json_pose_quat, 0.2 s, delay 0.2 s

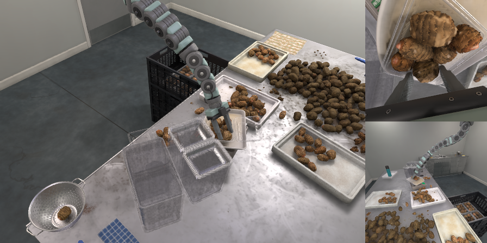R 237 713 146, 12 56 -82, -98 19 -1, 60. Base. Camera 1091 1124 1146, -56 -44 -71, -63 77 2
{"arm": {"position": [0.237, 0.713, 0.146], "rotation": [0.237, -0.607, 0.735, 0.188], "gripper": 0.060}, "base": [0.000, 0.000, 0.000]}

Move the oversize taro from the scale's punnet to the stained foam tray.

{"arm": {"position": [0.236, 0.712, 0.143], "rotation": [0.231, -0.609, 0.734, 0.190], "gripper": 0.020}}
